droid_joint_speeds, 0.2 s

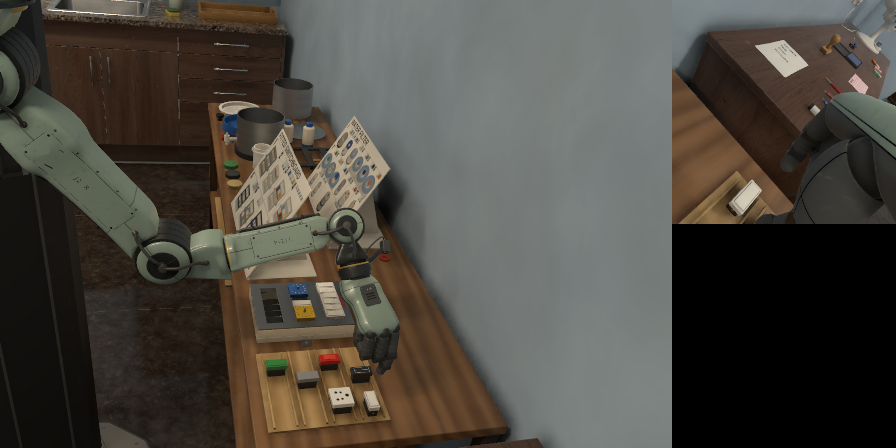R joints -65 31 75 -36 -91 65, 457 532 135, 2 0 -100, 99 -10 2, 32, tips 20 21 149, 19 91 150, 8 52 90, -13 48 80. Torso joints 658. Base. Camera 1085 -116 927, -67 55 -49, 58 81 12

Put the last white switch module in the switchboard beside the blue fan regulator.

[0.06, 0.29, -0.91, -0.11, 0.16, 0.84, 0.72, 0.000, 0.000, 0.000, 0.000, 0.000, 0.000, 0.000, 0.000, 0.000, 0.000, 0.000, 0.000, 0.000, 0.000, 0.000, 0.00]
